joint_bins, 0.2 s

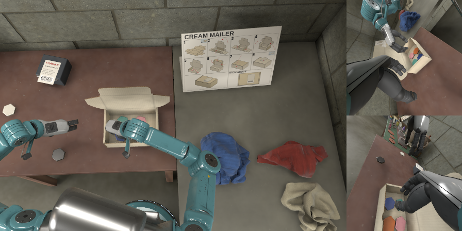R joints 62 12 -58 106 51 -81 11, 439 63 166, 0 0 -100, 44 90 0, 29, tips 15 25 124, 21 69 126, 4 69 126. L joints 49 74 -34 129 83 -65 -31, 436 267 222, 32 15 -94, -31 95 4, 65, tips 15 -7 124, 21 -87 125, 4 -87 125. Torso joints 291. Base. Camera 123 -182 1384, 32 3 -95, 7 -100 0

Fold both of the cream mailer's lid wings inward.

128 128 128 128 128 128 128 77 128 128 128 128 128 128 128 128 128 144 116 120 125 141 121 102 174 128 128 128 128 128 128 128 128 128 128 128 128 128
